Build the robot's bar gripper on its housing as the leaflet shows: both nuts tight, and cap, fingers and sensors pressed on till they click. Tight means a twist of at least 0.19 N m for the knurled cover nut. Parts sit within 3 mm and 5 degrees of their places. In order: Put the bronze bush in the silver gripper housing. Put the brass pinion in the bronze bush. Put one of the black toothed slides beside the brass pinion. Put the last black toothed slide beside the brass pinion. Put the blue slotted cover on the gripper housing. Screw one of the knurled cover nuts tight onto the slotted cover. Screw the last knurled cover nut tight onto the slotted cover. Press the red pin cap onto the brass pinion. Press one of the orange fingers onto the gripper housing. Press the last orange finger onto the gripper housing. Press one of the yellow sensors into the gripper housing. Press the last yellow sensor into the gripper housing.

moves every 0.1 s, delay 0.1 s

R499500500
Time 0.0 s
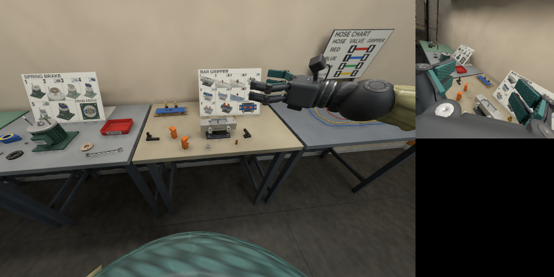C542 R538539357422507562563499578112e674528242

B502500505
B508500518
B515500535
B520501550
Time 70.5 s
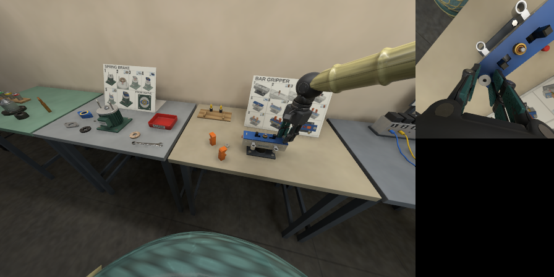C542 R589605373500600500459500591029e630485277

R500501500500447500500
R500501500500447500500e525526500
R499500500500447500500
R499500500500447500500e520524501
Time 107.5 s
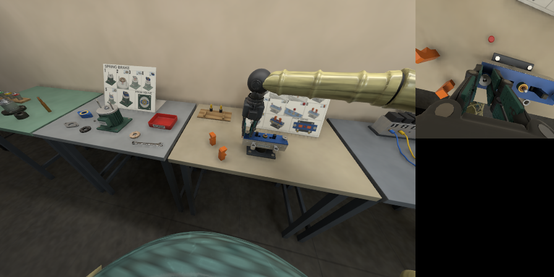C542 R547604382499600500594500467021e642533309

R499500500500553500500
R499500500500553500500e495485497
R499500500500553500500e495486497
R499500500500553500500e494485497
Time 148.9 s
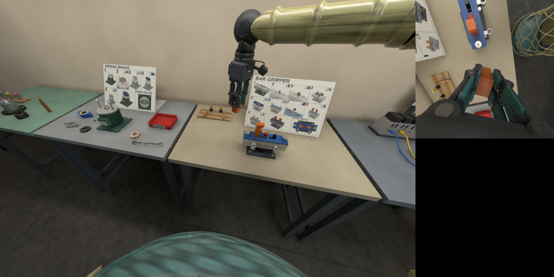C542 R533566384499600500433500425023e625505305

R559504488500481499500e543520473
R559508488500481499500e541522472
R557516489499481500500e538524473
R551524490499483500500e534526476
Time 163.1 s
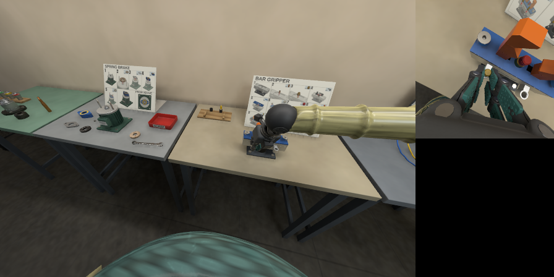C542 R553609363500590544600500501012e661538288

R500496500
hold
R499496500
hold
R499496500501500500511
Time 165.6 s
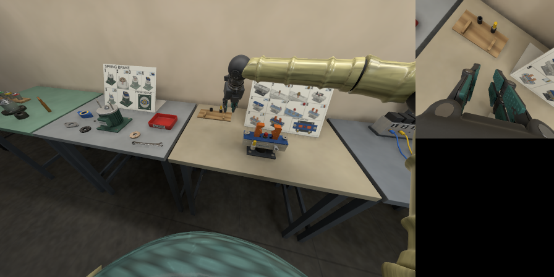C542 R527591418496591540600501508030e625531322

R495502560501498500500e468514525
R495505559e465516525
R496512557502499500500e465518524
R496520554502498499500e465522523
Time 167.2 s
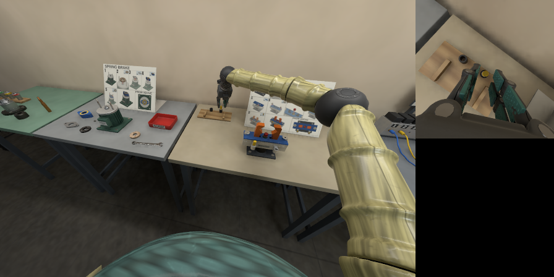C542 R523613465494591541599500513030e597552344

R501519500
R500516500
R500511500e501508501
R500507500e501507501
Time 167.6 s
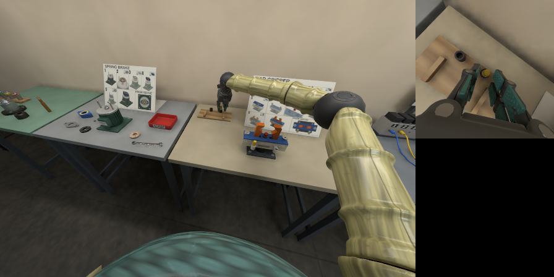C542 R523620465494591541599500513030e597554344

hold
hold
R499499500500500500470
hold
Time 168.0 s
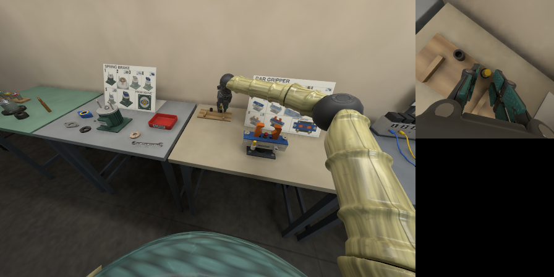C542 R523621465494591541599500513030e598556344

R500500500
hold
hold
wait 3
R500486499
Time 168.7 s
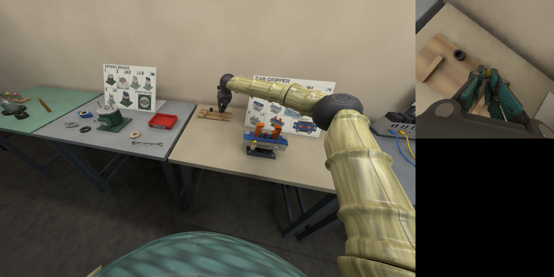C542 R523621465494591541599500513012e598556344

R500472499
R500456494e502481496
R499449487e507476492
R501450476500501500500e514469487
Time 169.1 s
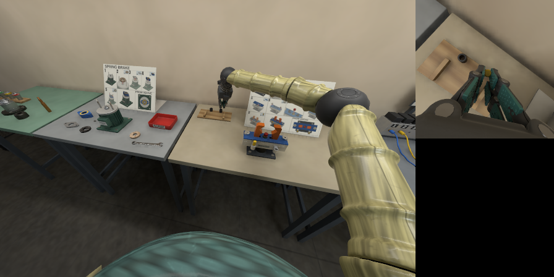C542 R523610464494591541599500513012e598551343

R501456462500502500500e522467482
R501469450499503500500e529473479
R502480444498503500500e532477477
R503492441498503500500e532481476
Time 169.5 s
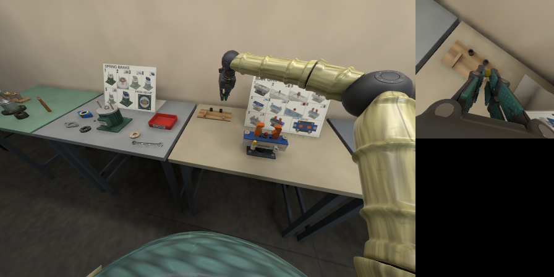C542 R523592449496590543600500510012e608537335

R502498439499504500500e531484476
R502500438499504500500e528487477
R501501438498503500500e526488477
R502502438498503500500e523488478
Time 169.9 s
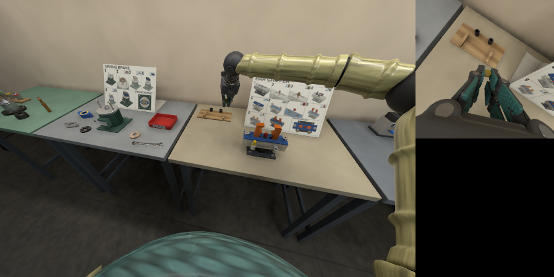C542 R524589423498590543600500505012e621530325

R502502438498504500500e521488478
R502501438499504500500e520489478
R502501438499503500500e519490478
R507501439498503500500e520491477
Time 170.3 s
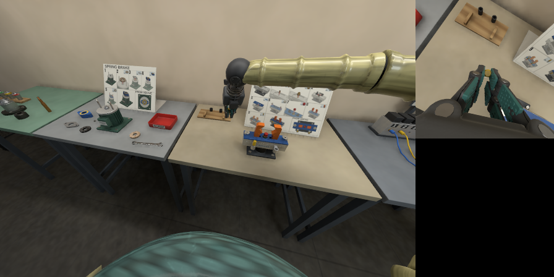C542 R525589396500590543600500499012e631524315

R515501441498504500500e523493474
R527501448499505500500e530497467
R539501455499505500500e536503461
R549501468498504500500e540510457
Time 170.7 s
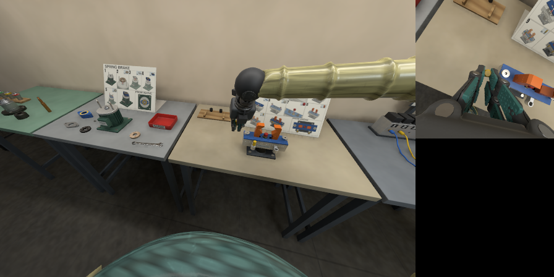C542 R532589371502590543600500494012e642521302

R556502479498504500500e542515453
R559504486499504500500e540520452
R559507490500504499500e537523453
R553513492500503499500e530523458
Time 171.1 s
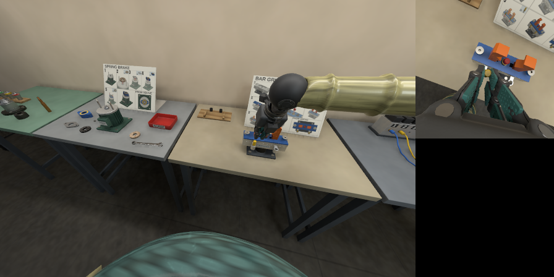C542 R555590361504591542599501488012e660528282

R544519494499503499500e525524466
R530522496
R517524498500501500500
R506518499
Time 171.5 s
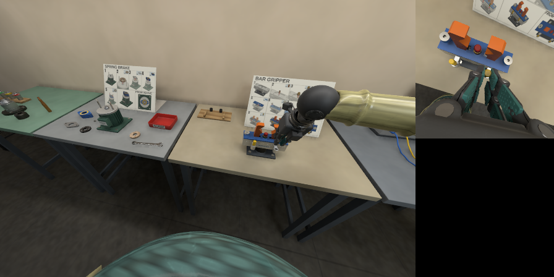C542 R574597358506591541599500484012e671538267

R501510499
R499504500
hold
R500500500
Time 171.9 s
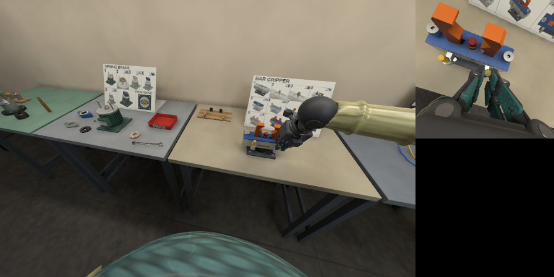C542 R576602358506591541599501484012e672540266

hold
hold
R500502501
R500505501
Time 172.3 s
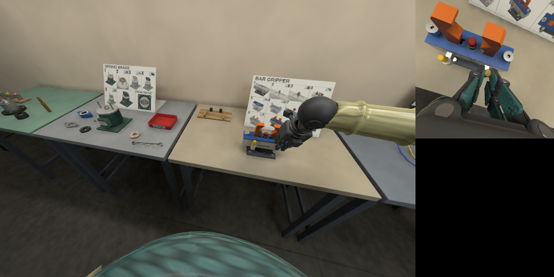C542 R576602358506591541599501484012e672540266

R500505501
R500504500
R500504500
R500505500
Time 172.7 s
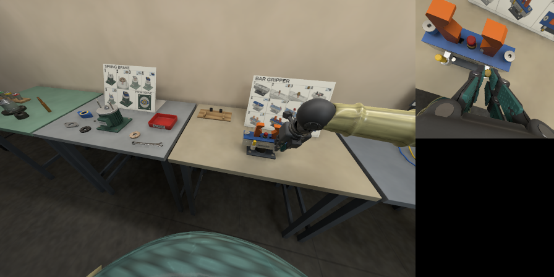C542 R577604358506591541599501484012e672541266

R499506500
R499508500
R499509500
R499508500e501506502
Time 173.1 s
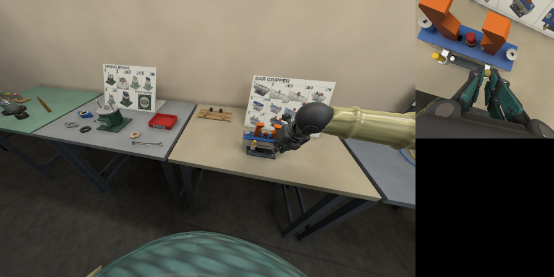C542 R577607358506591541599500484012e672542267

R499505500e501504501
R500502500e500502500
Re500502500
hold
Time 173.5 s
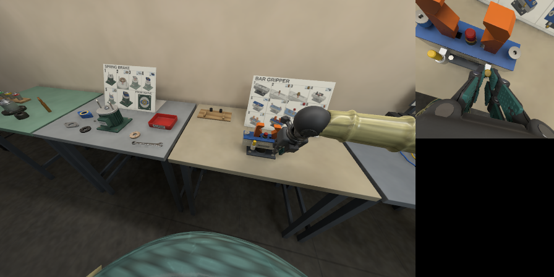C542 R577609358506591542599500484012e673543267

hold
R499505500
R499508500
R500509501
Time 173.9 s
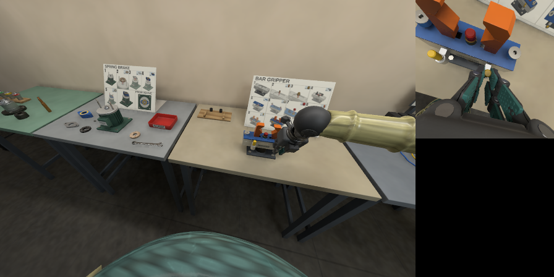C542 R577609358507590542599500484012e673543267

R500509501
hold
hold
R499502500
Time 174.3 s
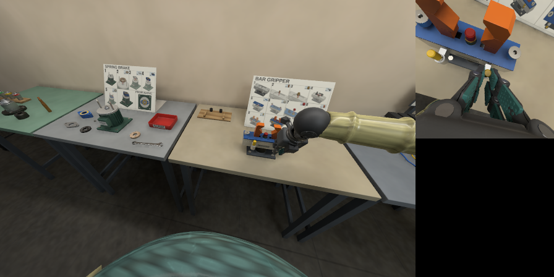C542 R577610358507590543599500484012e673543267

R499497500
R499496500
hold
R499496500
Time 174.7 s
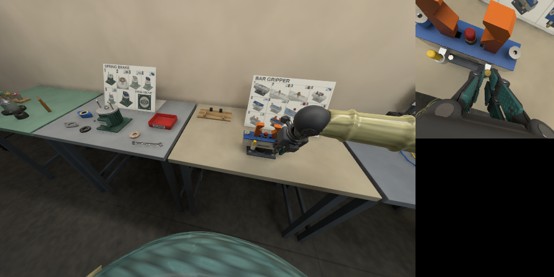C542 R577609358506591541599500484012e672543267

hold
R499496500500500500511
hold
hold
hold
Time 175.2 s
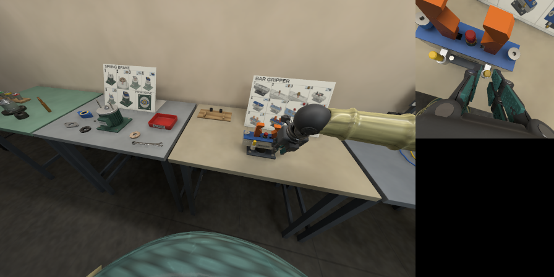C542 R577608358506591541599500484023e672542267

R500499500
R500489500
R499478499e500494496
R499467497e499490494
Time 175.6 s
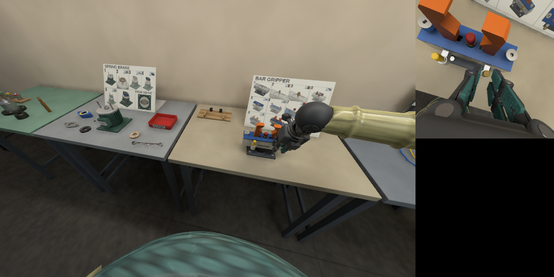C542 R577605358506591541599500484023e672541267

R499461496499500500540e498486493
R498457493497500500540e496483494
R496458489495500501540e495482495
R496461486493500501540e495482495
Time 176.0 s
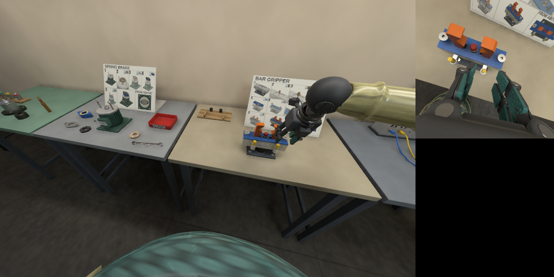C542 R576588355506592539599500484057e671536264

R496466485493500501540e495484496
R497472487494500501535e496488497
R497479489495500500500e496490499
R497486493496500500500
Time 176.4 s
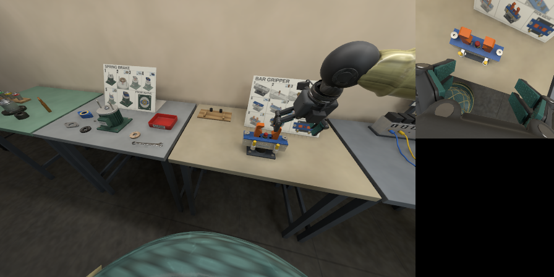C542 R575574349504595530599501484112e670530261

R498493497
R499497499
R500499499499500500500
hold
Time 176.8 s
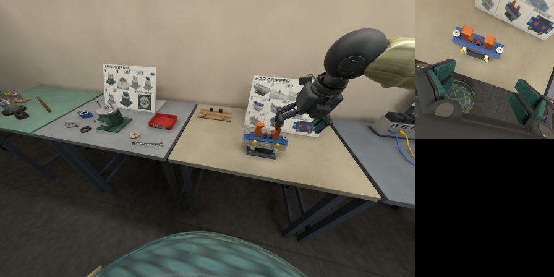C542 R574571348504596528599500484112e669527261

hold
hold
hold
hold
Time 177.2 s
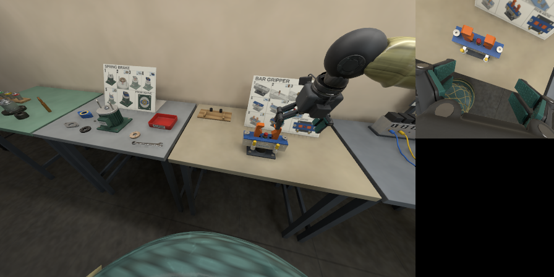C542 R575571348504596527599500484112e669527261

hold
hold
hold
hold
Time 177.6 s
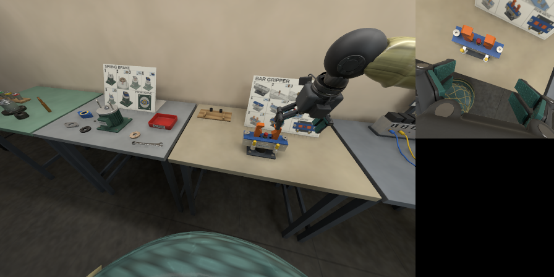C542 R575571348504596527599500484112e669527261

done
